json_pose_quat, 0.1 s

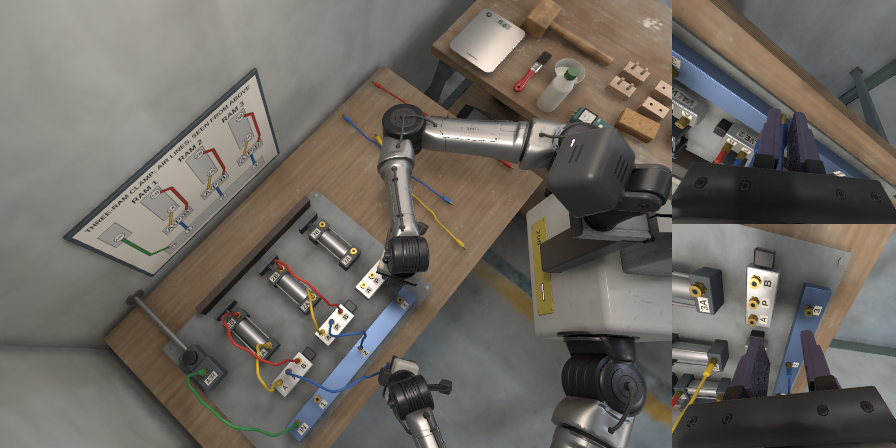R 397 22 180, 1 4 -100, -96 27 0, 36. L 384 245 94, 9 -25 -96, 20 95 -23, 12. Base. Camera 528 222 1170, 2 -31 -95, -100 -7 0
{"right": {"position": [0.397, 0.022, 0.180], "rotation": [0.013, -0.606, 0.795, 0.013], "gripper": 0.036}, "left": {"position": [0.384, 0.245, 0.094], "rotation": [0.056, 0.096, 0.986, -0.123], "gripper": 0.012}, "base": [0.000, 0.000, 0.000]}

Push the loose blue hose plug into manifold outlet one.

{"left": {"position": [0.402, 0.274, 0.107], "rotation": [0.107, 0.140, 0.981, -0.085], "gripper": 0.000}}
